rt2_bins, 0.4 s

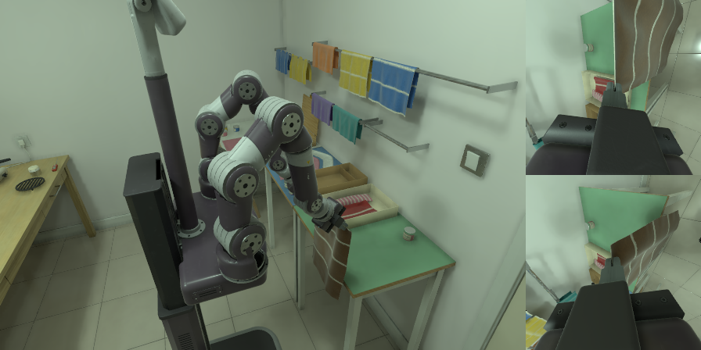R 415 -82 262, 64 19 -74, -72 -21 -67, 2. L 412 96 258, 63 -17 -76, -74 19 -65, 2. Base. Camera -26 -772 927, 22 83 -50, 95 -29 -6

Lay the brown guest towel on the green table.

0 143 128 85 124 141 125 246 143 128 85 132 140 130 246 128 128 128
